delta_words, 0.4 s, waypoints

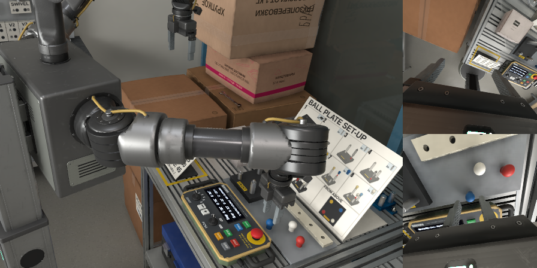R 259 797 841, 0 100 0, 43 0 -90, 42. L -44 485 1324, 0 100 0, 61 0 -79, 110. Base. Camera 862, 3 53 85, 100 -6 0

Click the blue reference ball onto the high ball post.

R down 34 tipaway 0 L right 0 B500500500
